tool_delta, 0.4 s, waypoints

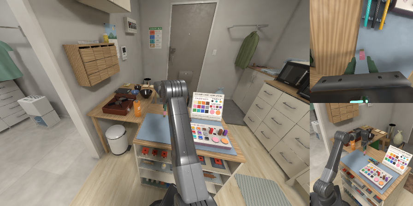R 89 531 768, 0 100 0, 8 0 -100, 34. Base. Camera 639, 0 53 85, 100 0 0

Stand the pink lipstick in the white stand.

R500502531500500501500 B500500500
